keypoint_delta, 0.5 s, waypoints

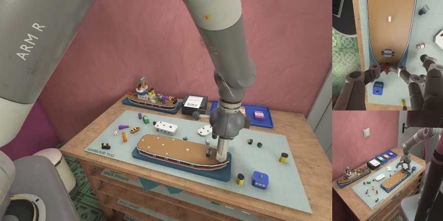R 164 435 404, -2 100 -4, 35 4 94, 8, tips 0 -18 175, 30 95 176, 0 14 176, -30 104 173. Base. Camera 505, -3 53 85, 100 5 0

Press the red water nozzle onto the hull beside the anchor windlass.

R500498500494500484506501515t500491500i500514493m500510501r500510493 B500500499
